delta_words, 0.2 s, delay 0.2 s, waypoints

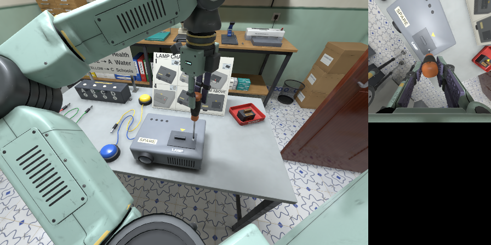R 37 250 349, 0 100 0, 64 0 77, 32. Base. Head -27 45. Camera 540, 0 71 71, 100 0 0

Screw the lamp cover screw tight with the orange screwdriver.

R down 8 near 2 cw 8 close 31 B500500500
